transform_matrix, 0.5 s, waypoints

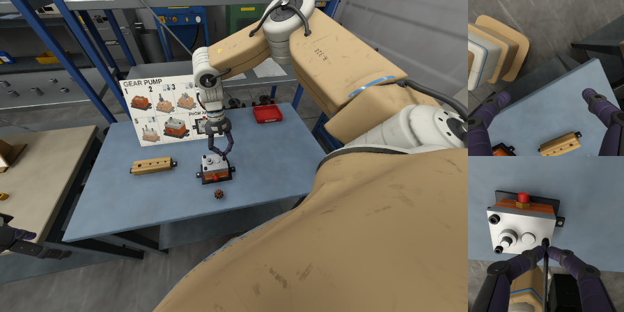R 390 -271 125, -24 7 -97, -40 -92 3, 0, tips 0 -8 145, 0 8 146. L 402 235 191, 1 -2 -100, 86 50 0, 97, tips 0 57 146, 0 -56 146. Base. Head -41 52. Camera 74 -50 599, 46 -40 -79, -66 -75 0
right matrix: 0.887 -0.398 -0.235 0.390 -0.394 -0.917 0.066 -0.271 -0.242 0.034 -0.970 0.125; gripper: 0.000; thumb: 0.000 -0.008 0.145; index: 0.000 0.008 0.146
left matrix: -0.504 0.864 0.009 0.402 0.864 0.504 -0.020 0.235 -0.022 -0.002 -1.000 0.191; gripper: 0.097; thumb: 0.000 0.057 0.146; index: 0.000 -0.056 0.146
base: 0.000 0.000 0.000
head: -0.720 0.910

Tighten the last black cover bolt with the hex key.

right matrix: 0.913 -0.403 -0.068 0.384 -0.404 -0.915 -0.004 -0.269 -0.061 0.031 -0.998 0.122; thumb: 0.000 0.018 0.130; index: 0.000 -0.028 0.121
left matrix: -0.504 0.864 0.009 0.401 0.864 0.504 -0.019 0.235 -0.021 -0.001 -1.000 0.191
head: -0.719 0.910
